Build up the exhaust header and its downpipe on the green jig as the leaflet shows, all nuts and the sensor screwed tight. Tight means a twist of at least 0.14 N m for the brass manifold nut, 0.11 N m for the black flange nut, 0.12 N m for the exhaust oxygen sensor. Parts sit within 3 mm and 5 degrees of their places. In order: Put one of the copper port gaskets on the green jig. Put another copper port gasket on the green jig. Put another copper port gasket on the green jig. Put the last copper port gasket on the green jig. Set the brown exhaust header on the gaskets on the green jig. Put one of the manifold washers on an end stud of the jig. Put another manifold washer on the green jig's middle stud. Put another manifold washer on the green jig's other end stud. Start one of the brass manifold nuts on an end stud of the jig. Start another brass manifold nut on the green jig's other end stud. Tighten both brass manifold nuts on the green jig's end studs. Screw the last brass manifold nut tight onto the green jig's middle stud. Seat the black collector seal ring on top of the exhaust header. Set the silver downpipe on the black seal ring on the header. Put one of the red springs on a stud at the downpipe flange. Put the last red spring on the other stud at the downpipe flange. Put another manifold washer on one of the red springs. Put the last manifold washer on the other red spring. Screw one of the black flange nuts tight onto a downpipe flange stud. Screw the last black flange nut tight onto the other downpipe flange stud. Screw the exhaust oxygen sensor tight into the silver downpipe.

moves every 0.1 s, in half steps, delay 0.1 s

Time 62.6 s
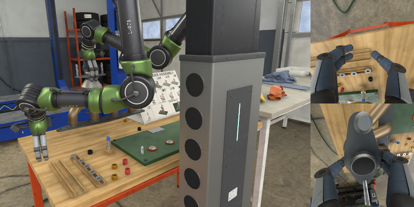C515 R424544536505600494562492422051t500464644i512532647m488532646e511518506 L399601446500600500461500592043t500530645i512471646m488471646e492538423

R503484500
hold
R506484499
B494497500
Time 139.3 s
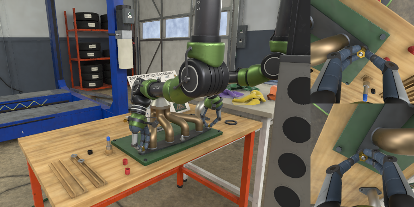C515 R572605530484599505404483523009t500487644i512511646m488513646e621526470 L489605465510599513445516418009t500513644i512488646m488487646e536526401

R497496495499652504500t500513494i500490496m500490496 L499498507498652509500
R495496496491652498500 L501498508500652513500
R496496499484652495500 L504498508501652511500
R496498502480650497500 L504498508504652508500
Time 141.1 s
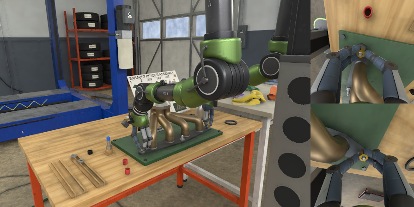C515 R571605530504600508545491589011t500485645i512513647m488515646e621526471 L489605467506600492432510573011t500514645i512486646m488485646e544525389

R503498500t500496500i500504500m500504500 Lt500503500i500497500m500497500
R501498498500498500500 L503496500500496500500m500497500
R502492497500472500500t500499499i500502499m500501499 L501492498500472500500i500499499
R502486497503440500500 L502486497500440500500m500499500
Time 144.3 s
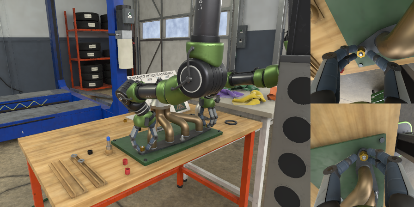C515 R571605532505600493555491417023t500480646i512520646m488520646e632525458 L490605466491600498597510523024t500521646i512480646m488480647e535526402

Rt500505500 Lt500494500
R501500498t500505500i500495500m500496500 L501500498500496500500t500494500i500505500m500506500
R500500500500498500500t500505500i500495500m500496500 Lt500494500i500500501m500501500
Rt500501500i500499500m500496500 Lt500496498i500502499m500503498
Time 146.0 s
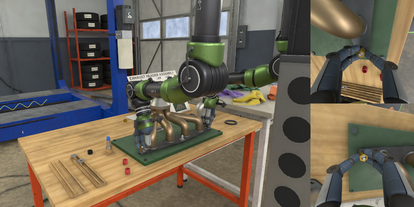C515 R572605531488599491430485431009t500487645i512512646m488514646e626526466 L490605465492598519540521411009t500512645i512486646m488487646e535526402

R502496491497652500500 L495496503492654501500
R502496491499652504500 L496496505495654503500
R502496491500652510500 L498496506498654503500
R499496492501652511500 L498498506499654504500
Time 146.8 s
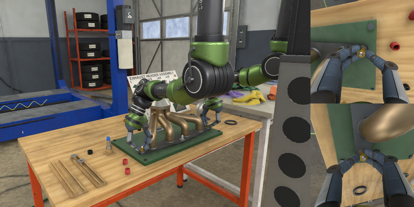C515 R572605530487598517435479573008t500488644i512513646m488514647e622526470 L489605466514599504408515464008t500513645i512487646m488488646e538526397

R494498501478652498500 L505498507504650508500
R496498502482642501500 L505498504503642505500
R498498503488626503500 L505498504505626504500
R499498502493588502500 L503498502505588504500
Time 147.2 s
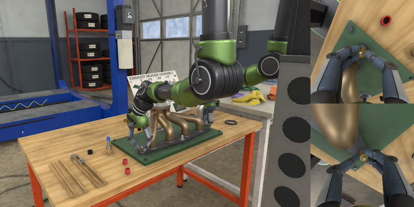C515 R571605530501599513507487599008t500488645i512512646m488513646e620526472 L489606466510599494410512541008t500513645i512487646m488488646e542525391

R502498501496552502500 L503498502503550502500
R503498500499522502500
L502498501503508500500
hold
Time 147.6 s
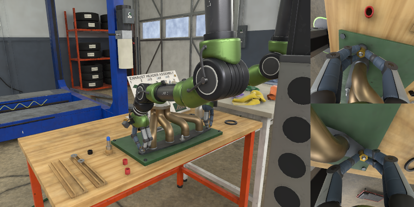C515 R571605530505600508544491589008t500487645i512512646m488513646e621526471 L489606467506599492431510572008t500513645i512487646m488488646e544525389

hold
hold
Rt500511495i500491497m500491496 L502498501500500500500t500488495i500509496m500509496
Rt500504499i500497499m500496499 Lt500496498i500503499m500503499
R504498498500502500500t500499500i500501500m500501500 L503496500t500501500i500499500m500499500
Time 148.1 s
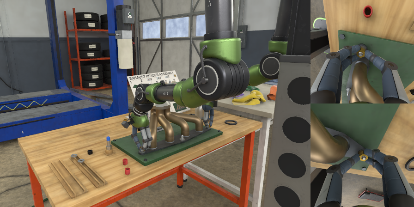C515 R571605530505600508545491589008t500487645i512512646m488513646e621526471 L489606467507600493432510573008t500513645i512487646m488488646e544525389

Rt500498500i500502500m500502500 Lt500502500i500498500m500498500
Rt500497500i500503500m500503500 Lt500503500i500497500m500497500
R502496497502494501500t500497500i500504500m500504500 L501496498500496500500t500504500i500497500m500496500
R504492498502466501500t500495500i500505500m500505500 L501492498500468500500t500505500i500496500m500495500
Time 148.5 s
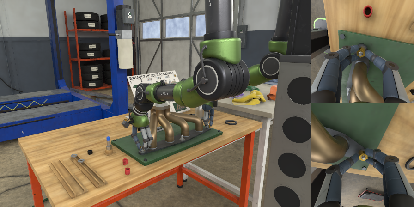C515 R571605530505600508546491588013t500485645i512514647m488515646e621526471 L489605467507599492432510573013t500515645i512484647m488486646e544525389

R504486498503434500500i500505500 L500486497500436500500i500496500
R504486498508398499500m500502500 L498486496500398500500t500503500
R504490498514374498500i500501500 L498490496500374500500i500499500
R505494497519360502500 L497494495500358497500i500501500
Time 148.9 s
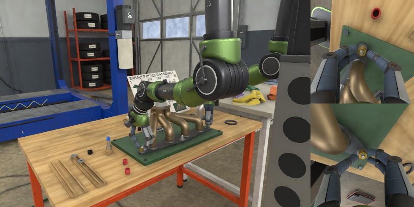C515 R571604530503599510528490595023t500480645i512520647m488520646e621526472 L489604467508599494420511559022t500520645i512479647m488481646e543525389

R507496495518354504500i500499500 L495496496499352494500
R507496498512350504500 L497498495501350493500
R506498499503350500500 L499498494501348493500
R505498504498348493500 L501498496501348496500
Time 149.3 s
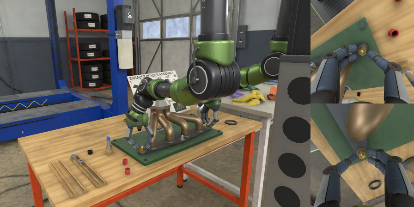C515 R572603530491598518458480588023t500479645i512520647m488520646e622526470 L489603466513599502401513491024t500521645i512480647m488480646e540526394

R502500504494350488500 L502498497500348497500
R503500505497350488500 L505498497500350497500m500497501
R502500504499350492500 L507498495501350498500
R503498502501348496500 L507498495504350498500m500499500
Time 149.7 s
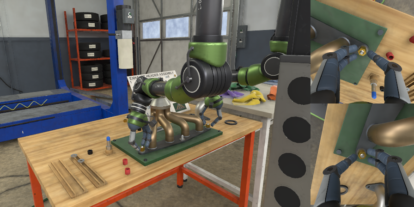C515 R572603531483598504404483521023t500479645i512520647m488520646e621526470 L489603465509599514447516417023t500521645i512482646m488481646e536526400

R502498501501348496500 L508498496507348498500
R500498503502348497500 L510498497508348499500
R499500502505350497500 L508498499507348501500
R498498503508350496500 L507498501500350497500
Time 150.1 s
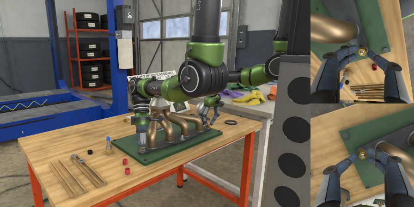C515 R572603531487599491418484445023t500479645i512519647m488520646e624526467 L490603465495598519523520405024t500521645i512480646m488480646e535526401

R497500500511350496500 L504500501493350492500
R496502499510350497500 L503504502491350483500
R496506499507352501500 L502508501492352478500
R496510499504362501500 L502510501495362481500
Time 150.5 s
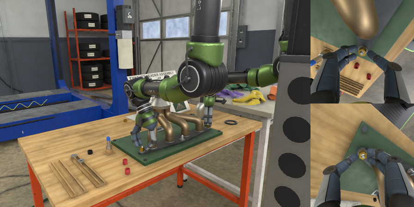C515 R571603531498599488482488402023t500479645i512519647m488519646e630525462 L490603466485598510585518450024t500521645i512480647m488480646e535526402

R497510500505380504500 L502510501497380488500
R499508502505418504500 L503508500499416494500
R500504500502454504500
hold
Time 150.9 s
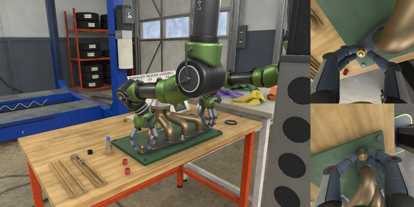C515 R571605531505599491547490412023t500479645i512519647m488520646e632525459 L490605466490600498599510514024t500521645i512480647m488480646e534526402

R501500498
L500500500500498500500
hold
hold
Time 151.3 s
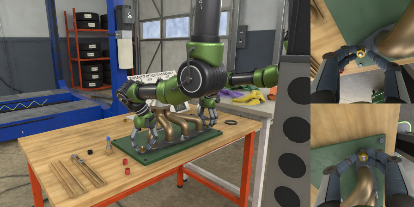C515 R571605531505600492554490417023t500479645i512519647m488520646e632525458 L490605466490600498597510522024t500521645i512480647m488480646e535526402

R501498498501498498500t500504500i500496500m500496500 L501498498500498500500t500497500i500504500m500504500
Ri500495500 Lt500496500i500505500
Rt500504500i500495500m500495500 L501498498500496500500i500505500m500504500
R501500498502498501500t500504500i500495500m500495500 Lt500496500i500505500m500504500
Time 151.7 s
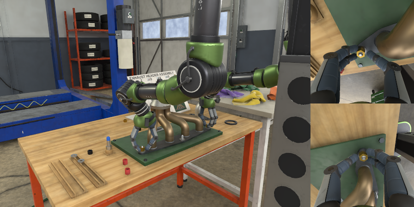C515 R571605531505600492555490417020t500481645i512518647m488518646e632525458 L490605466491600498597510523021t500519645i512482647m488481646e535526402

Rt500504500i500495500m500501500 L501498498t500496500i500499500m500504500
Rt500504500i500499500m500501500 Lt500496500m500505500
Rt500503499i500497499m500496499 Lt500499501i500499500m500499500
R501500498500504500500t500507497i500493497m500490497 L501498498500504500500t500496498i500508498m500504498
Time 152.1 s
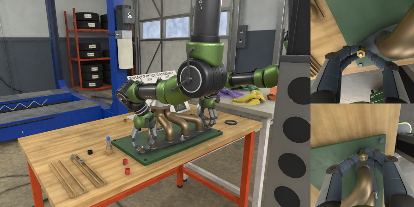C515 R571605531505600492556491417013t500485646i512514647m488517647e632525458 L490605466491600497597510524014t500515645i512484647m488485647e535526402

R501500498498530499500t500510495i500490496m500488496 L500498497502532501500t500491496i500512496m500507497
R503500500498564499500 L501500496502564501500t500490495i500512496m500509497
R504498498498598499500t500511496m500491497 L501498496502598507500
R506498499500622500500t500511496 L502498494503622512500t500490496
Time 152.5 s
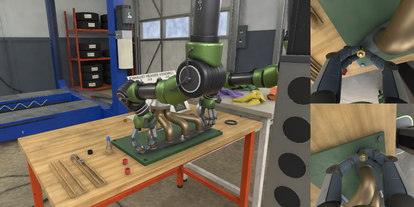C515 R571606531504599490540490409009t500486645i512512646m488514646e632525459 L490605466490599500599510506010t500513645i512486646m488487646e534526402

R506498499498638499500t500512495i500491497m500491497 L501496493506636518500
R506498499496646499500t500514494i500490496m500490496 L501496493508646519500t500488495i500510496m500508497
R506498499494650501500t500515493i500489496m500489496 L498496493506650512500t500487494i500511496m500510496
R507498498493652502500 L497496495501652506500t500486494i500512496
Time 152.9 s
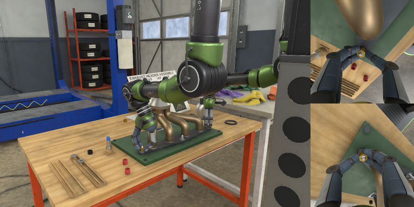C515 R571606531496599488471488405009t500486645i512511646m488513646e629525462 L490605465485598513578519440009t500513644i512487646m488487646e535526402

R505498497496652502500 L494496498496650499500
R505496494497652500500i500489495 L493496499491650498500i500512495
R503496492498652499500 L493498502493652499500
R503496492498652499500 L495498503493652502500
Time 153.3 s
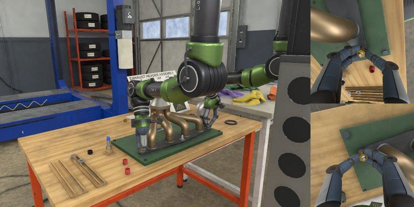C515 R572606531486599494412485456008t500487644i512511646m488513646e624526467 L490605465498598518511518402009t500513644i512487647m488487646e535526402

R501496493499652504500 L495498503495652503500
R501496493501652508500 L496498505496652505500
R501496493503652510500 L498498506498652503500
R499496492503650510500 L498498506499652504500
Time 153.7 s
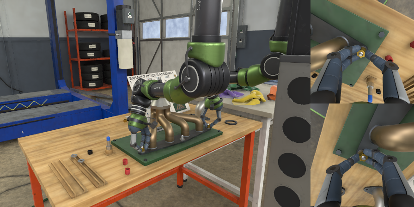C515 R572606530483598507408482534008t500487644i512511646m488513647e621526470 L489606465511599512437516424009t500513644i512488646m488488646e536526401

R497496495498650503500 L501498506498652509500
R495496496491650498500 L502498507500652513500
R496496499484652495500t500513495m500487495 L505498507501652511500
R496498502480650497500 L505498507502650507500
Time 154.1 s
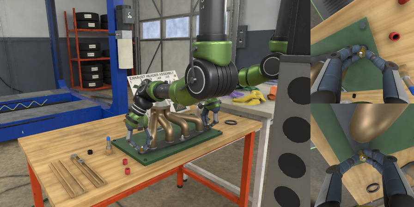C515 R571606530492598517460482590008t500487644i512511646m488514647e621526471 L489606466512599500401512493009t500513644i512488646m488488646e539526395

R496498502483640499500 L503498505505640504500
R497498500489624501500 L503498505506624502500
R500498500493588502500 L502498504506588502500
R501498498496552502500
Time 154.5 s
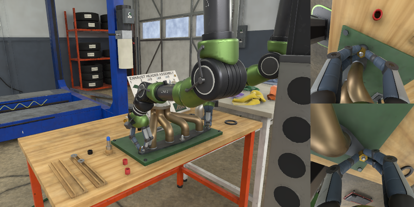C515 R571606530503599510531489595008t500486645i512511646m488513646e621526472 L489606466508599492422511562009t500514644i512488646m488488646e543525390

hold
hold
hold
hold
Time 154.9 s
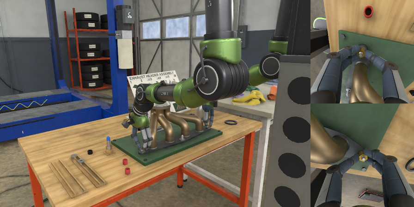C515 R571606530504600508545491589008t500486645i512511646m488513646e621526471 L489606467506600492432510572009t500513644i512487646m488488646e544525389

Rt500512495i500492497m500491496 Lt500489495i500509497m500508497
Rt500504499i500497499m500496499 L502498501500502500500t500496498i500504499m500503499
Rt500499500i500501500m500501500 Lt500501500i500499500m500499500
Rt500498500i500502500m500502500 Lt500502500i500498500m500498500
R502498497t500497500i500503500m500503500 L503498500t500503500i500497500m500497500
Rt500496500i500504500m500504500 L501496498501494498500t500504500i500497500m500496500
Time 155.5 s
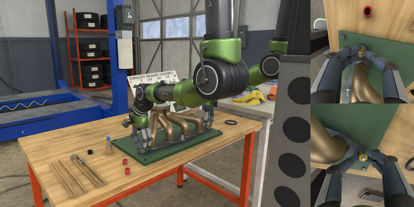C515 R571606530504600508545491589012t500485645i512513646m488514647e621526471 L489605467506599492433510573012t500514644i512485647m488485646e544525389

Rt500495500i500506500m500505500 L501490498501468498500
R501496498500496500500t500497500i500506500m500505500 L501486496500434500500i500498499
R501490498501470498500i500505500m500502500 L501486496500398500500
R503486500503436500500t500499500i500502500 L499492494500374500500
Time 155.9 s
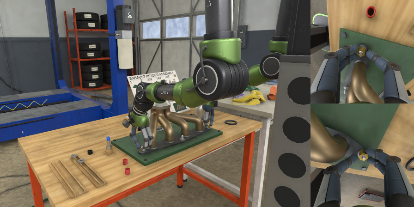C515 R571605530504600508545491589022t500480645i512519647m488519647e622526471 L489605467508599493424511564019t500518645i512482647m488482646e543525389

R504486498508398499500 L495494496500358497500t500501500i500499500
R505490497516374500500i500499500 L495498496499352494500t500501500
R507494495519360502500 L497498495499348494500
R508496496518354504500 L499496494501348496500m500499500
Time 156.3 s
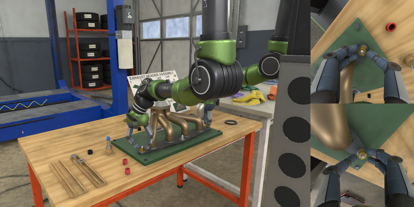C515 R571604530500599513504487599024t500479645i512521647m488520647e621526472 L489604466513599500401513501021t500519645i512481646m488482646e540525393

R507496498510350503500 L502496494501348496500t500501500
R507498501503350500500 L502496497502348497500t500501501m500497501
R505500504498348493500 L504498495501350496500m500497501
R502500504494350488500 L505498497502350497500
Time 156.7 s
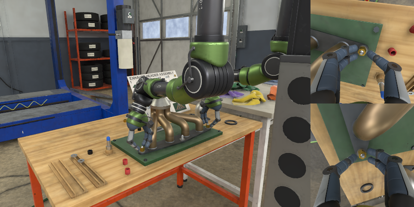C515 R572603530486598515434479572024t500479645i512520647m488520647e622526470 L489603465511599512431516429022t500520645i512481646m488481646e537526399

R502500504497350488500 L505498497504350498500i500498501
R500498503499350492500 L508498496507350498500
R503498502499350494500 L508498496507350501500i500498501
R502498501500348497500 L508498496506350499500
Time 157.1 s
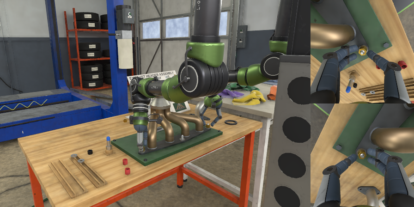C515 R572604531484599500401484502024t500479645i512520647m488520647e621526470 L489603466499598519503519402023t500520646i512481647m488480647e535526402

R500500500502348497500 L508500499500348497500
R499500502505348497500 L504500501495348491500
R496500502508350496500 L503504502491350483500
R497500500511350496500 L500506503492352478500t500501500
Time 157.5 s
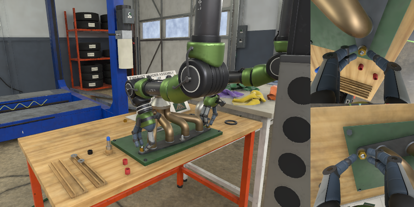C515 R572604531490599489430485430023t500479645i512520647m488518646e625526466 L490603466485598514573520435023t500520646i512480647m488480647e535526402

R496502499511350499500 L500510503495362481500
R496506499507352501500 L502510501497380488500
R497508498503362502500 L503508500499416494500
R497510500503380502500 L504504498
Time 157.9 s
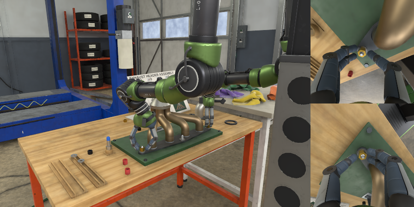C515 R571604531500599489492489401023t500479645i512520647m488519647e631525461 L490605466489599501599511494024t500521646i512480647m488480647e534526403

R499508502505418504500
R498504503503454502500
L500500500500498500500
hold
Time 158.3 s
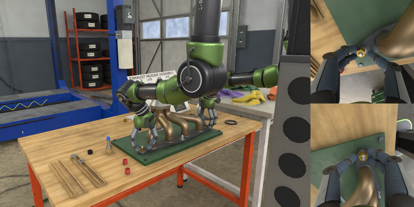C515 R571606531506600492552490415023t500479645i512520647m488519647e632525459 L490605466491600498597510522024t500521646i512480647m488480647e535526402

hold
hold
R502498497500496503500t500503500i500496500m500496500 L501498498502498501500t500495500i500505500m500504500
R502498497500494503500t500504500i500495500m500495500 L501498498502494501500i500506500m500505500
